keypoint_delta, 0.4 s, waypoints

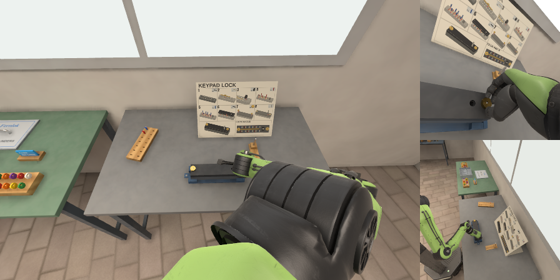R 139 710 407, 0 100 1, 39 -1 92, 13, tips 10 33 123, 24 63 125, 6 58 123, -10 42 57. Base. Head -46 52. Camera 786, 0 78 62, 100 0 0

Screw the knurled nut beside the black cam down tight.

R499500502497499514502500480t512519494i499491497m500497498r500502499 B500500500
